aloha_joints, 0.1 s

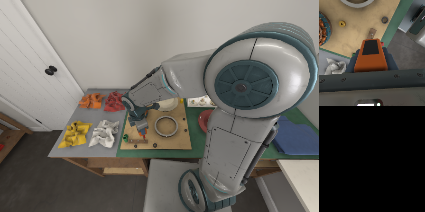R joints -20 10 34 128 -8 44 116, 284 281 179, 0 0 -100, -84 -55 0, 42. Torso joints 530. Base. Camera 0 158 717, 64 7 -77, 10 -99 0
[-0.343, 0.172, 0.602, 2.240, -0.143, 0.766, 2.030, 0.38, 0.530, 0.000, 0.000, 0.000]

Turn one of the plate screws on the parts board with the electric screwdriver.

[-0.343, 0.171, 0.602, 2.238, -0.142, 0.770, 2.030, 0.29, 0.530, 0.000, 0.000, 0.000]
